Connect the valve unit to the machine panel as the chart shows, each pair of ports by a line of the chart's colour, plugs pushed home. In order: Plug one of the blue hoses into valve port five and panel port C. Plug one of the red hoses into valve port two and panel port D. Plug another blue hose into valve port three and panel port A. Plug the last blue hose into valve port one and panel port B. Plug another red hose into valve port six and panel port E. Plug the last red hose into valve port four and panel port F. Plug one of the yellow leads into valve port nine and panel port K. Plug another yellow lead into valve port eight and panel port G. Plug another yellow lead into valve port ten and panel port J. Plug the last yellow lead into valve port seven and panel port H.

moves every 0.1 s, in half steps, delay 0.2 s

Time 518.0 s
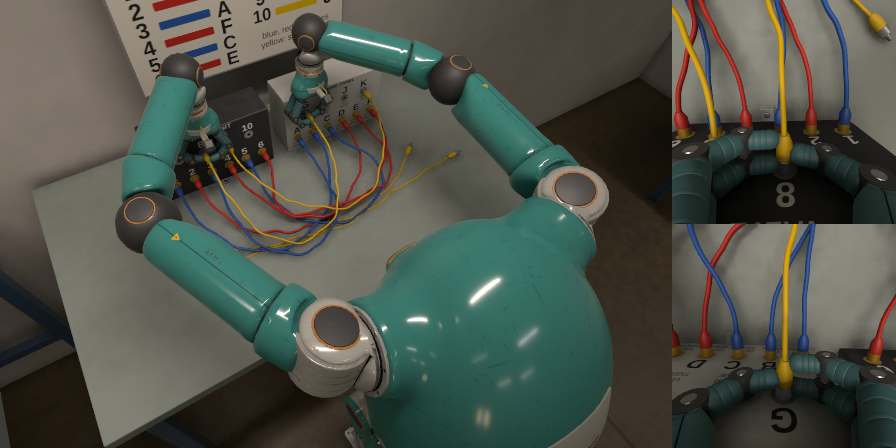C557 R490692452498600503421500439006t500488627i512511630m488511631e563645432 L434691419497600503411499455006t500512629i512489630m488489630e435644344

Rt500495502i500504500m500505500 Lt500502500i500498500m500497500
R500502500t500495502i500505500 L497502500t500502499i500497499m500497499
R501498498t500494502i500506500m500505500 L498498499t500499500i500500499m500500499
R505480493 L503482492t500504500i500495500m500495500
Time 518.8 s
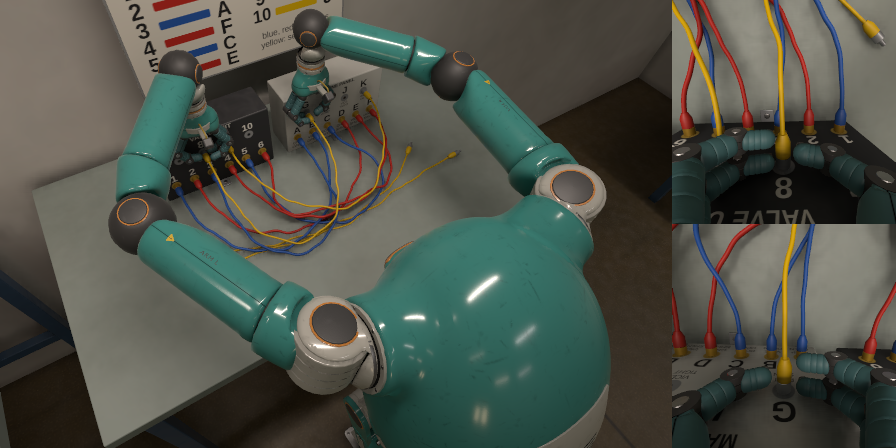C557 R491688451498600504420500440021t500481630i512518630m488518630e565643434 L435687417498600504411499454017t500518629i512483630m488484630e434642341

R547478447498530499500e547486516 L523482460498470499500
R559488461498536499500 L521490463500466497500
R568496477498536499500e568488519 L519494462500466497500
R576502490498536499500e574480516 L514496459498466499500e487488466
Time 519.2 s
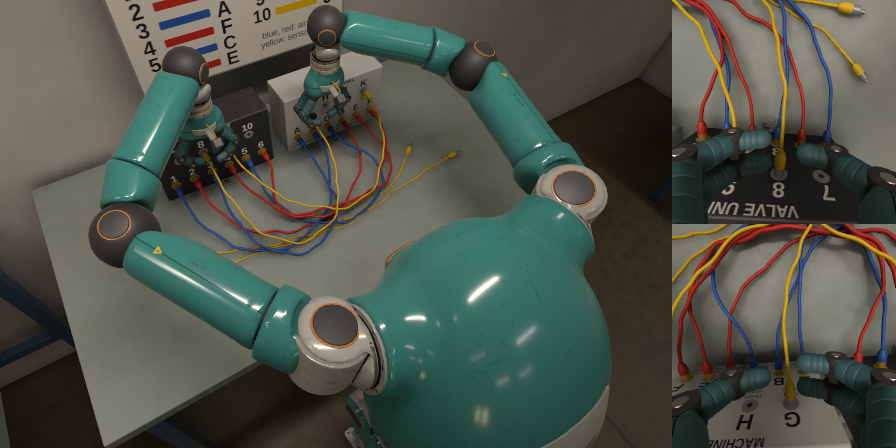C557 R500681439498600504413500451021t500480630i512518630m488518631e575639437 L440680408497600504418499442020t500520630i512482631m488482630e431639334

R576504500498534499500e577484513 L510498458500466500500
R577508508498534499500e574498510 L507502456500464500500
R576508514500536500500e576502507 L504504456500464497500
R574512516498536499500 L501508457500464497500
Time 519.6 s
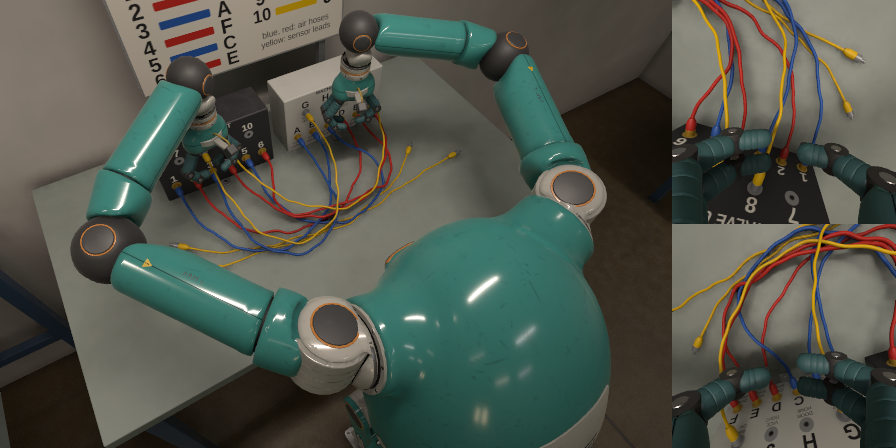C557 R516681436499600504403500477021t500480630i512518630m488518631e591636441 L444679399496600503436500423021t500520630i512482631m488482630e428637326

R573510515498534499500 L500508458500466500500
R574508516500534500500 L497510459500466500500
R576510514500536500500 L496512458498466499500
R574512513500536500500 L494514459498466499500
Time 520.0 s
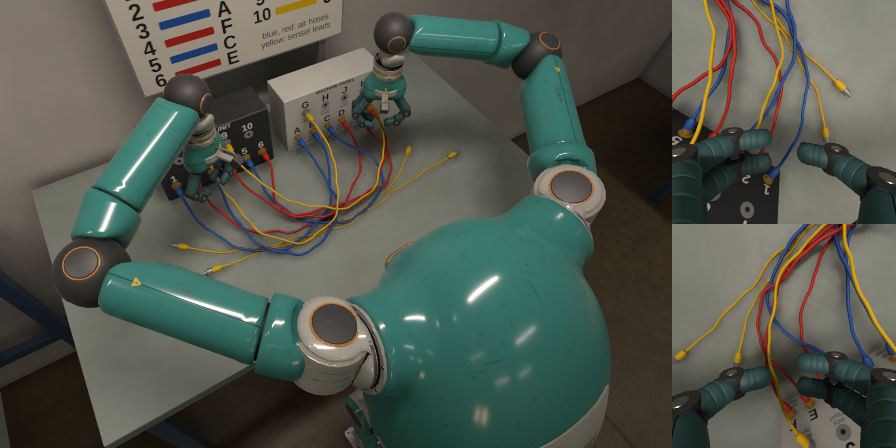C557 R533683440499600504400499503021t500480630i512518630m488518631e607637442 L444681389496600503459501409021t500520630i512482631m488482630e425636318

R573516515500534500500 L494516459500466500500
R572518516498534499500 L496520460500464500500
R572522516498534499500 L497522463500464500500
R570526515500534500500 L494526464500466500500
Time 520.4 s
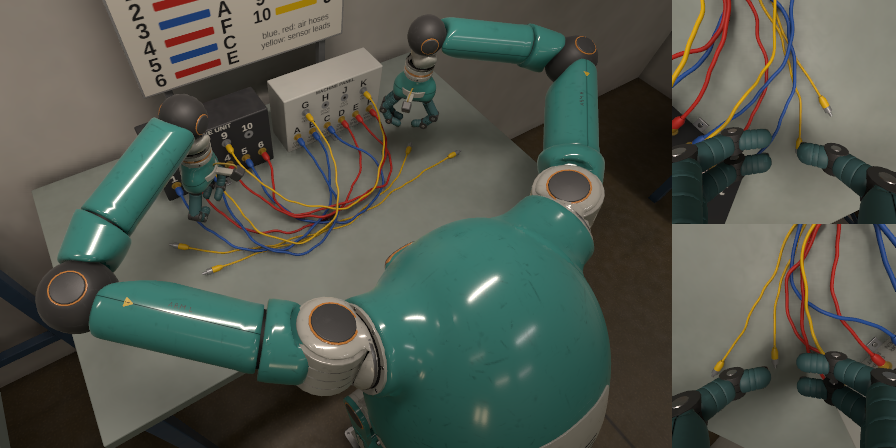C557 R549685443500600504405498530021t500480630i512518630m488518631e624637439 L443684380496600501485501401021t500520630i512482631m488482630e424636309

R571530514500536500500 L494528467501466498500
R568532514500536500500 L496528468501466498500
R567534513500534500500 L498530469500466500500
R560536513500534500500 L496534470500466500500
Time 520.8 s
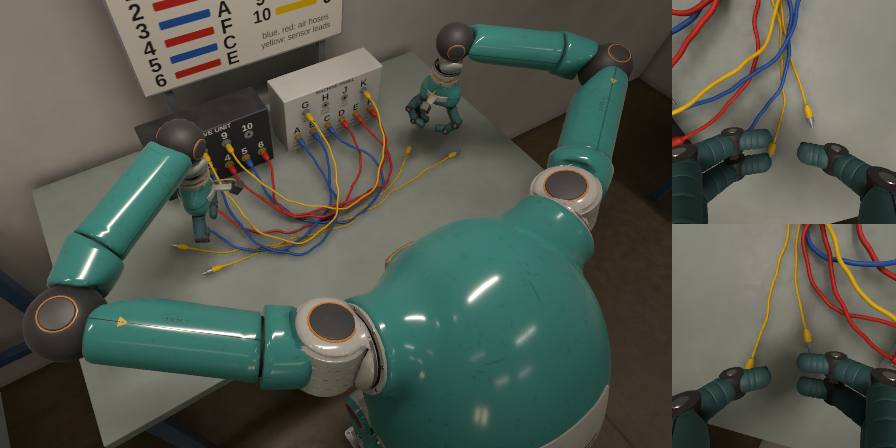C557 R565691446501600504416499555021t500480630i512518630m488518631e639637433 L442689372496600501512502401021t500520630i512482631m488482630e423637300

R555534512501536498500 L496534475500466500500
R545528510501536498500 L496532478500464500500
R534522507500532500500 L498530479500466500500
R518512503500520500500 L499518487500480500500
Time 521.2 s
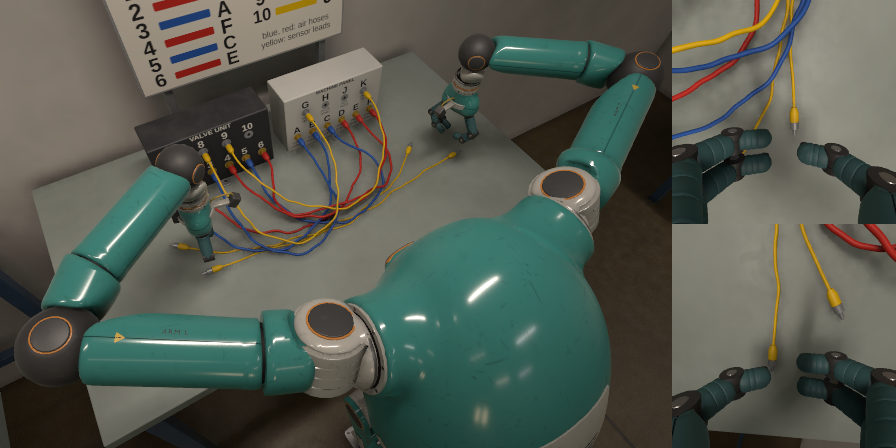C557 R579699449502600503434499575021t500480630i512518630m488518631e650636426 L442697366496600500538502407021t500520630i512482631m488482630e423637294

hold
hold
R501524498500496500500 L502524501500506500500
R502548497500494500500 L504548501502512501500e498510503
